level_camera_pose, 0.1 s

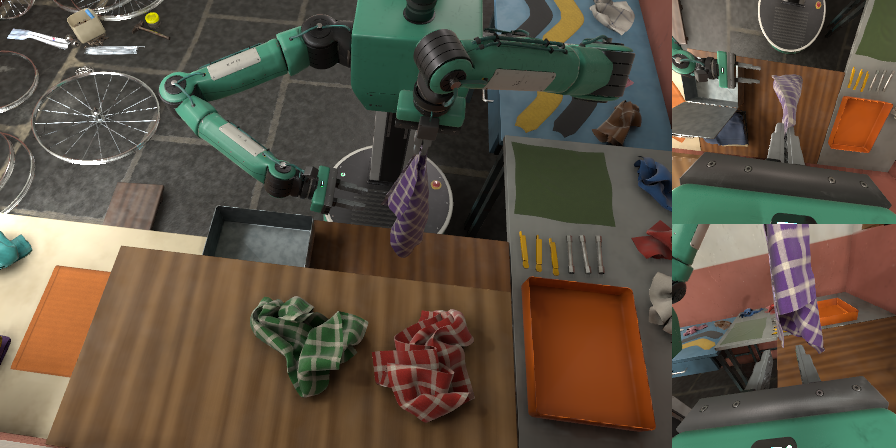R 54 1012 607, 96 23 -13, -14 1 -99, 35. L 154 717 543, 0 100 0, 99 0 -17, 2. Base. Camera 1277, -1 88 47, 100 1 0
R514753402596523487486501401035 L539679386500600500599500483002 B500500500

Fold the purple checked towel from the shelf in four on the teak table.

R521754402596523487486501401035 L538679386500600500599500483002
